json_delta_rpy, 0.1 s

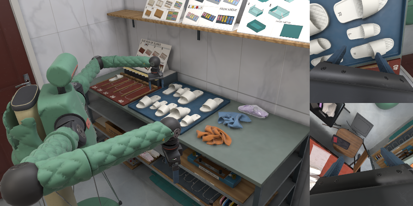R 491 -553 275, 0 0 -100, 0 100 0, 110. L 669 476 155, -1 0 -100, -100 0 1, 87. Base. Camera 296 -1325 1043, 17 86 -49, 97 -23 -8

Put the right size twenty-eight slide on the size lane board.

{"right": {"position": {"x": 0.0, "y": -0.4, "z": -0.2}}, "left": {"position": {"x": 10.8, "y": -27.8, "z": 0.0}, "rotation": {"roll": 0.2, "pitch": 0.1, "yaw": -5.1}}}
